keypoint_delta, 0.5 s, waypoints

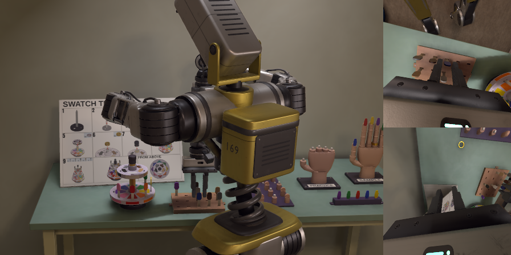R 58 542 1810, 0 100 0, 41 0 -91, 24. L 44 714 1513, 2 98 -17, -99 0 -11, 24. Base. Camera 774, 1 31 95, 100 -3 0

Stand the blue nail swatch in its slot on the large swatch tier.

R500500500 L500506500500500500500500500 B500500500
